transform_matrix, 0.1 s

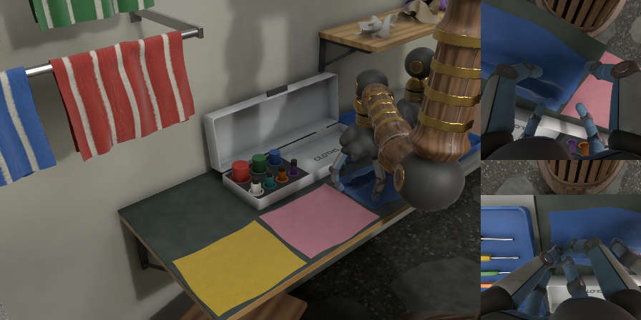R 388 -134 834, 0 0 -100, 71 70 0, 0, tips 0 -6 182, 13 0 171, 1 7 182, -11 2 173. L 398 47 819, 0 0 -100, -94 35 0, 117, tips 0 73 179, 61 0 179, 0 -63 179, -62 0 179. Base. Camera -261 929 1541, 70 -50 -52, -60 -80 -5
right matrix: -0.704 0.710 0.003 0.388 0.710 0.704 0.004 -0.134 0.001 0.005 -1.000 0.834; gripper: 0.000; thumb: 0.000 -0.006 0.182; index: 0.013 0.000 0.171; middle: 0.001 0.007 0.182; ring: -0.011 0.002 0.173
left matrix: -0.347 -0.938 -0.003 0.398 -0.938 0.347 -0.005 0.047 0.006 0.001 -1.000 0.819; gripper: 0.117; thumb: 0.000 0.073 0.179; index: 0.061 0.000 0.179; middle: 0.000 -0.063 0.179; ring: -0.062 0.000 0.179
base: 0.000 0.000 0.000

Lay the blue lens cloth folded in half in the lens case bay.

right thumb: 0.000 0.021 0.166; index: 0.003 0.000 0.165; middle: 0.000 -0.030 0.158; ring: 0.005 0.000 0.162
left matrix: -0.380 -0.925 0.004 0.400 -0.925 0.380 -0.003 0.046 0.002 -0.005 -1.000 0.819; gripper: 0.096; thumb: 0.000 0.062 0.179; index: 0.049 0.000 0.179; middle: 0.000 -0.051 0.179; ring: -0.050 0.000 0.179
